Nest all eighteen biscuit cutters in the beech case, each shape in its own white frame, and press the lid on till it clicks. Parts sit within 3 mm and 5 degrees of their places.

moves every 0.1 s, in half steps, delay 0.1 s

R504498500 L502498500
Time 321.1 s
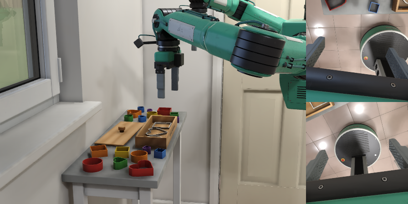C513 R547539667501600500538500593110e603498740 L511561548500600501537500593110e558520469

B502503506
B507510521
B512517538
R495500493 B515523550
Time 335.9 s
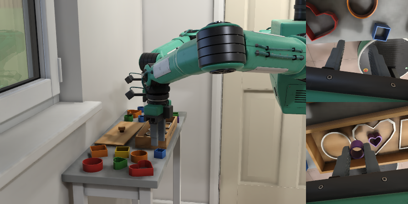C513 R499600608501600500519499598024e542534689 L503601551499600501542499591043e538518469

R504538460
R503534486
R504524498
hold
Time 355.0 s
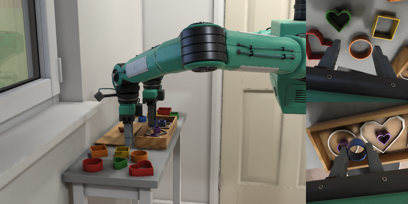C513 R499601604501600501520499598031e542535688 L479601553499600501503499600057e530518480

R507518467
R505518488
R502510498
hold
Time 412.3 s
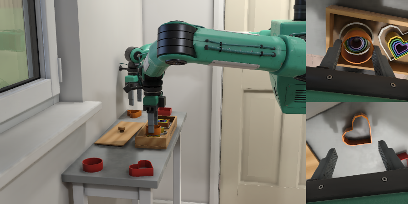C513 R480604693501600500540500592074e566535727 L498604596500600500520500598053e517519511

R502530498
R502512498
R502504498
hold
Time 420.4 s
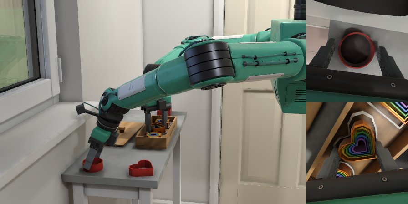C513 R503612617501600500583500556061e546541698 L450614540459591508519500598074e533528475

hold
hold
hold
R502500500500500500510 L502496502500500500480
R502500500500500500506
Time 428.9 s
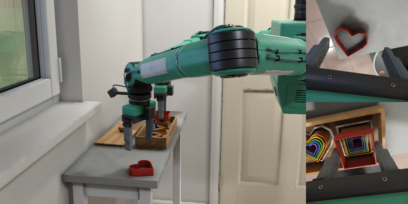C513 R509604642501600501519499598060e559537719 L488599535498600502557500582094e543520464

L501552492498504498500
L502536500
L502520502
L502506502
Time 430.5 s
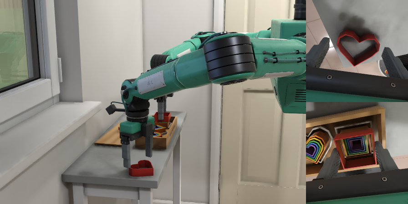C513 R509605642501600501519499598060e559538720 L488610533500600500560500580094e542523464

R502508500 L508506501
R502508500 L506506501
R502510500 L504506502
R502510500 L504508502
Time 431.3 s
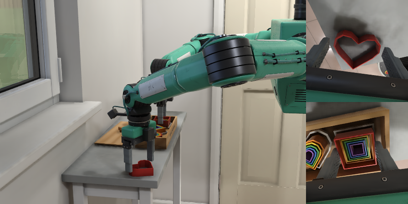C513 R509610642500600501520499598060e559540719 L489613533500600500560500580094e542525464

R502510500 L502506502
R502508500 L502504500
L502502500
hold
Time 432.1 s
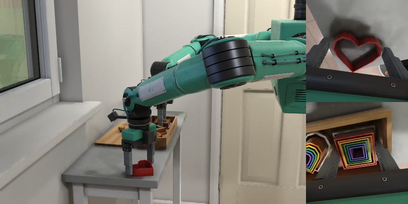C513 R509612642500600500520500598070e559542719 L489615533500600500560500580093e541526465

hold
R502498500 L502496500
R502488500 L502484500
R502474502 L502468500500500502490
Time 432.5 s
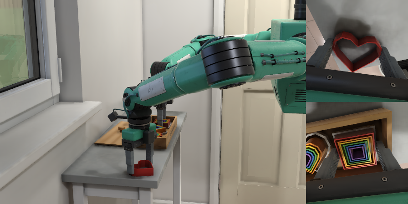C513 R509613642500600500520500598066e559542719 L489615533500600500560500580081e541525465

R502452502 L503444512500496502500e500476504
R504428502 L505422533500492500500e491466515
R514432525500504500500 L510434563500490498500e473474534
R525454558500512500500 L516466594500488500500e453482558
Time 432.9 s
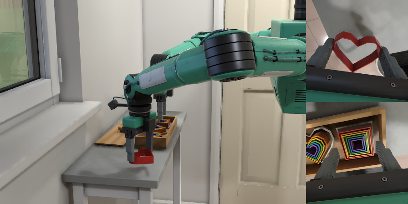C513 R509603642500600500520500598066e559537720 L489604536499600500557501582081e542521465

R533476581500518500500 L516488610500486500500e443486573
R536490590500520500500 L516494614500484500500e442490581
R538498588500518500500 L516498610500484500500e446494583
R539500584500518498500 L516500610502482500500e450498588
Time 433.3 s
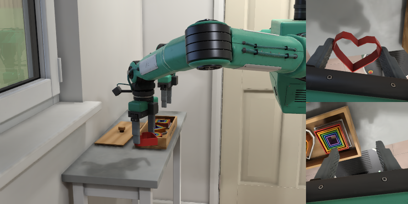C513 R515596658500600500531500595066e571533732 L492600559499600500548501588081e531517479

R533498573500516498500 L516500610502482500500e453498592
R527498559500512500500 L516498610500484500500e457502596
R518498542500508500500 L516498610500484502500e463502599
R512500525 L516500608502484502500e469504602
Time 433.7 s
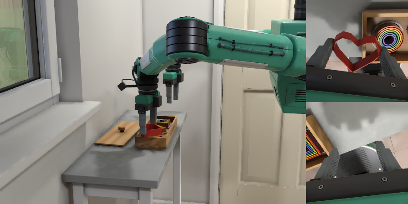C513 R522596674500600500542500591066e584533742 L495600583500600499536501593081e521516499

R507498513500502500500 L516498608502484500500e475504600
L516500608502484500500e481506603
L513506596502488500500
L511512577502492500500
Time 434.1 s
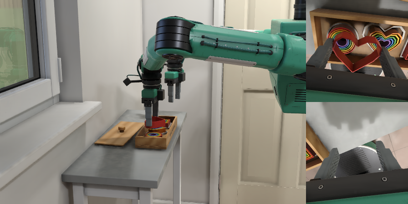C513 R523596678500600500544500590066e588533744 L498600607499600500524501597081e515516522

L510518549502494500500
L506520523
L502514504500498502500
hold
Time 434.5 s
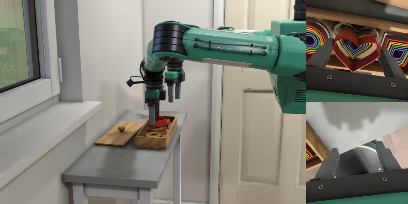C513 R523596678500600500544500590066e588533744 L499604620500600500520500598081e514520533

hold
hold
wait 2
R501498494 L501498494
L501498492
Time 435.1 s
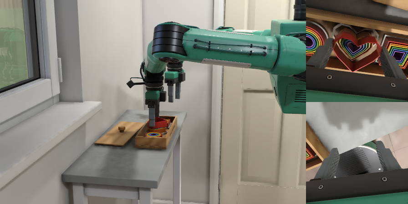C513 R523596678500600500544500590066e588533744 L499605620499600500519501598081e514520534

hold
hold
hold
hold
L500502498
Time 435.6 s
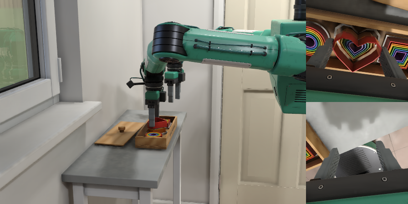C513 R523596677500600500544500590066e588533744 L499605619499600500519501598081e514520533

L500506498502500498500
L500508498
L500508498500500500500
L502510498
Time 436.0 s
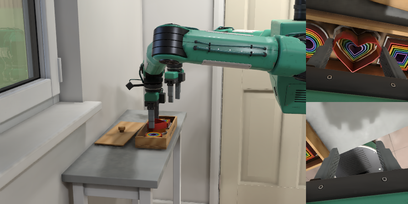C513 R523596677500600500544500590066e588533744 L499606619500600500519500598081e514521533

L502510498
L502510498
L502510498
L500510498e499502506
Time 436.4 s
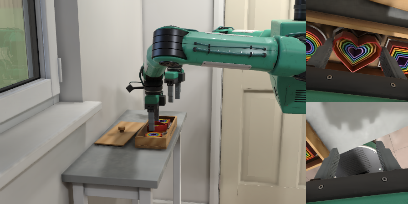C513 R523596677500600500544500590066e588533744 L499609619500600500519500598081e513523533

L500508498
L502508498
L502510496
hold
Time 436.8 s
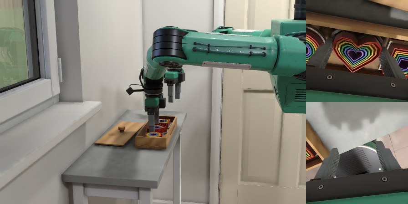C513 R523596677500600500544500590066e588533744 L499611619500600500519500598081e513523534

hold
hold
L502498498500500500510
L502498498500500500506
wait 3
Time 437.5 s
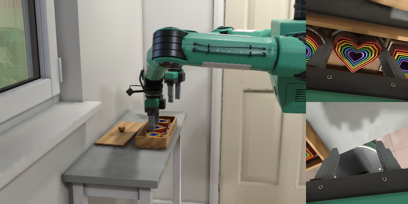C513 R523596677500600500544500590066e588533744 L499612619500600500519500598081e513524534

hold
hold
hold
L500492498
L500480498
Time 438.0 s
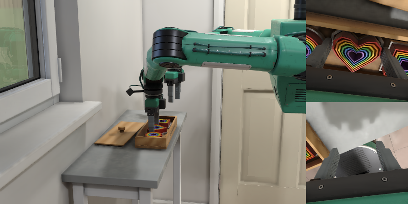C513 R523596677500600500544500590066e588533744 L499612619500600500519500598087e513524534

L492464501
L473450506
L449454509
L422474515e501502530
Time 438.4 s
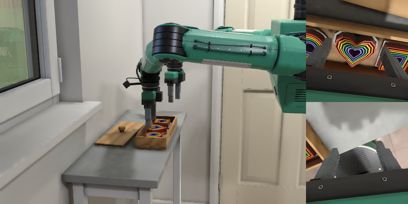C513 R523596677500600500544500590066e588533744 L494603620499600500519500598087e514521534

L410492518
L408498520
L418506517502500502460
L439516512502500502460
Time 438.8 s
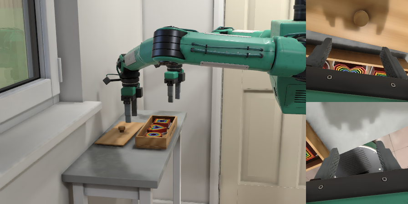C513 R523596677500600500544500590066e588534744 L475602624500600500519500598083e514523542

L461522506502500502468
L484520503e500516524
L498514500
L502506498
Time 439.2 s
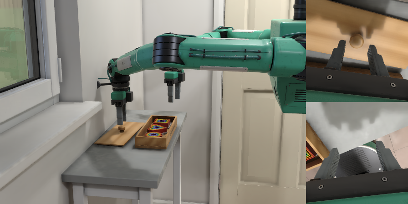C513 R523596677500600500544500590066e588533744 L467606626500600500519500598040e514529548

L502502498500500500500
hold
hold
hold
hold
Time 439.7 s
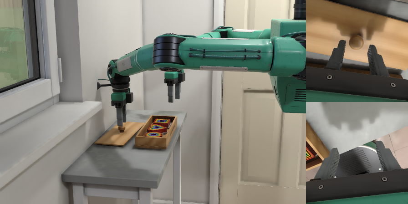C513 R523596677500600500544500590066e588533744 L467607626500600500519500598040e514529548

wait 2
L502508496
L501518494
L500528496
L500530498
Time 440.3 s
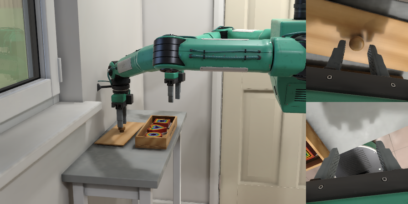C513 R523596677500600500544500590066e588533744 L467609625499600500519500598040e514530548

L502524498
L502512498500500500476
hold
hold
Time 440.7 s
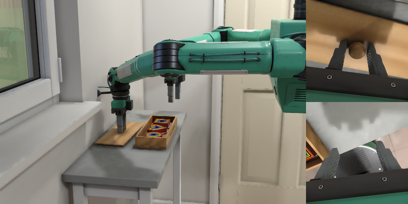C513 R523596677500600500544500590066e588533744 L467615625500600500519500598027e514534549

hold
L502496498
L502482498
L504460496
L515432493e499458488
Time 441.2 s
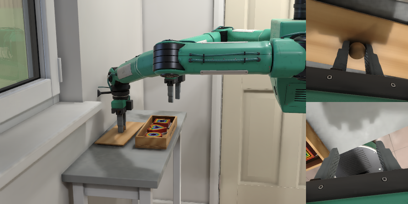C513 R523596677500600500544500590066e588533744 L467614625500600500519500598027e514533549

L533414489500498500500e500442474
L566432482500496500500e500448456
L596464479500494500500e501460448
L607486476500494500500e500474454
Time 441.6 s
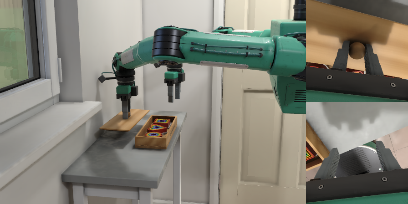C513 R523596677500600499544500590066e588533744 L475599624499600500518500598027e514522542

L607494474500494500500e502480460
L595500477e503484470
L578506481498498498500
L545514488498498498500
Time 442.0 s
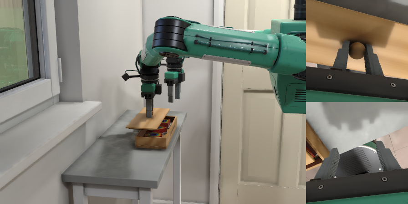C513 R523596677500600500544500590066e588533744 L497598619498600501514500599027e514516532

L516518495
L504512498
hold
hold
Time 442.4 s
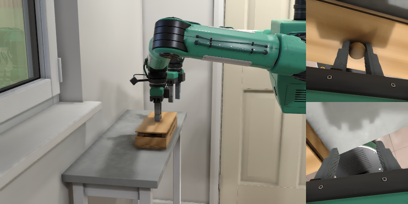C513 R523596677500600500544500590066e588533744 L503601618500600500513500599027e514517531

hold
L500498498
L500502498502500500500
L502506498
L502508498
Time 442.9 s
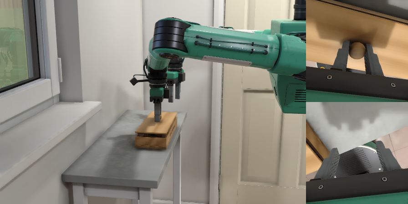C513 R523596677500600500544500590066e588533744 L503602618499600500513500599027e514517531

L502508498
L500508498
L500508498
L502510498
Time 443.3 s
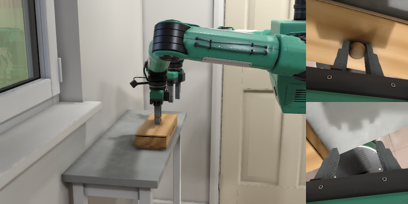C513 R523596677500600500544500590066e588533744 L503604618499600501513500599027e514519531

L502514496
L502518496500500498500
L502524496
L502526496
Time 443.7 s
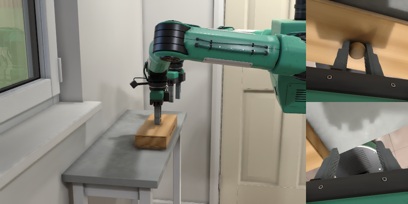C513 R523596677500600500544500590066e587533744 L503604618499600501513499599027e514519531

L500498498500500500500
hold
hold
hold
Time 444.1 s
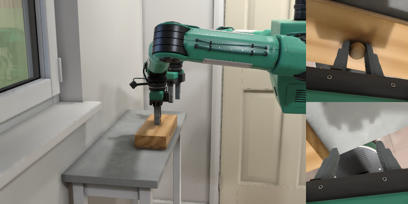C513 R523597677500600500544500590066e587534744 L503605618500600501513499599027e514520531

hold
hold
L504496496
L504492496
hold
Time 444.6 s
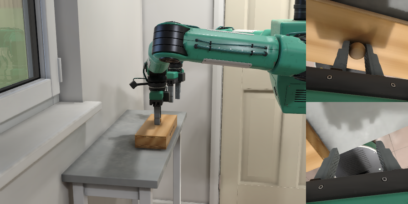C513 R523596677500600500544500590066e588533744 L503605618500600501513499599027e514520531

hold
hold
hold
L500496498500500500511
hold
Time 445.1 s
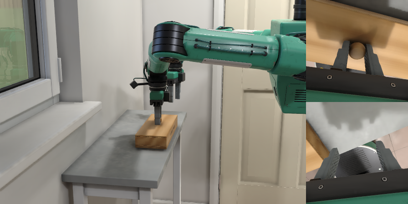C513 R523596677500600500544500590066e588533744 L503604618500600501513499599027e514520531

L502486498
L502470498500500500540
L502442496500500500540
L507418491500500500521e509454487
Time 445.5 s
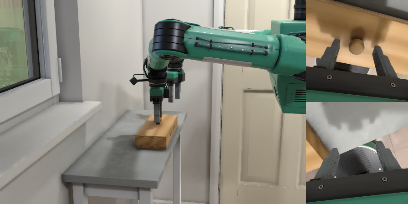C513 R523596677500600500544500590066e588533744 L503600618500600501513499599070e514518531

L520412478
L532426463
L537456451
L539484451
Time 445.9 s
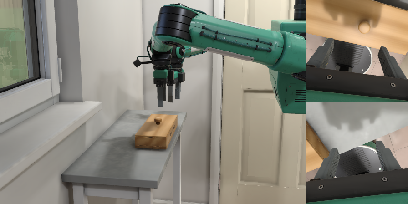C513 R523596677500600500544500590066e588533744 L508583613499600501513499599080e517508524

L530498463
L520500478
L511500489
hold
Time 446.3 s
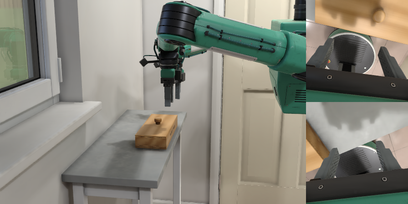C513 R523596677500600500544500590066e588533744 L513582606500600501513499599080e518506516

hold
hold
hold
hold
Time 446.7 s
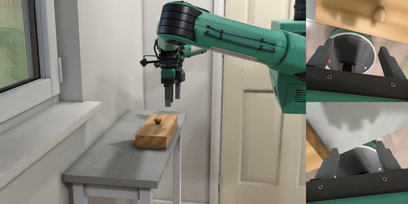C513 R523596677500600500544500590066e588533744 L513582606500600501513499599080e518506516

hold
hold
hold
hold
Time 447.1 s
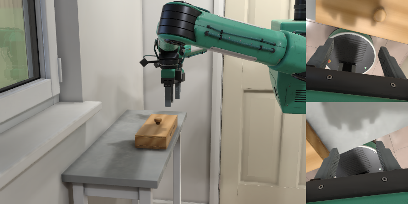C513 R523596677500600500544500590066e588533744 L513582606500600501513499599080e518506516

done
